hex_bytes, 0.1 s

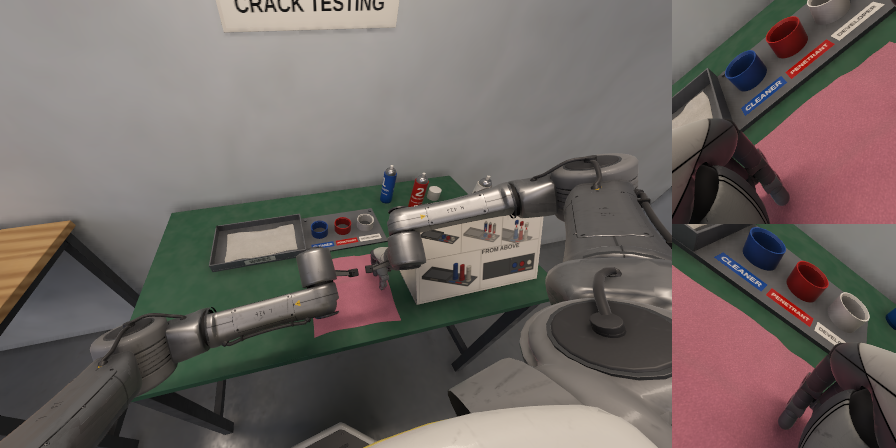R 131 654 427, 3 99 -16, -18 16 97, 23, tips 14 23 134, 16 78 135, 7 47 80, -11 43 72. L -42 653 392, 2 99 -15, 18 -15 -97, 23, tips 14 -23 134, 16 -78 136, 7 -47 80, -11 -43 71. Base. Head -22 44. Camera 685, 0 70 72, 100 0 0

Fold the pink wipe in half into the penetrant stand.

80680581E7CA8017FED2D8048647F580179E7F3800800800800800800801807819836807801D248047A47F380F84D7F4800800800800800800800800800800800
